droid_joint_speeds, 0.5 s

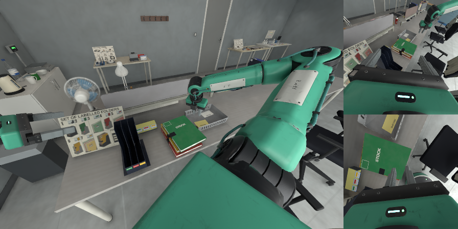R joints 19 110 -34 123 -96 76 107, 375 -577 343, 0 -28 -96, -99 -16 5, 26. L joints 89 41 -81 105 -52 37 -39, 576 -22 520, 5 -93 -36, -100 -5 2, 110. Torso joints 739. Base. Camera 113 -64 790, 52 -56 -64, -73 -68 0

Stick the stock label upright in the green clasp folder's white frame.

[-0.06, -0.50, -0.05, -0.09, -0.53, -0.55, 0.22, 0.76, 0.00, 0.00, 0.00, 0.00, 0.00, 0.00, 0.00, 0.00, 0.000, 0.000, 0.000, 0.000]
